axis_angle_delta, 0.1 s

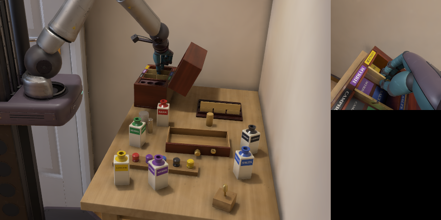R 433 369 95, 1 2 -100, 15 99 2, 0, tips 15 39 124, 23 53 125, 6 52 125, -10 43 56, -22 42 51. Base. Camera 443 -1122 667, 1 89 -45, 100 0 3

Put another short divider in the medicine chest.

position: 0.0 0.0 -0.5; rotation: 0.24 -0.07 -0.97 0.1; thumb: 0.0 1.6 -0.6; index: -0.1 -0.6 -0.3; middle: 0.0 -0.9 -0.5; ring: 0.0 -0.1 0.1; little: 0.0 0.0 0.0
base: 0.0 0.0 0.0
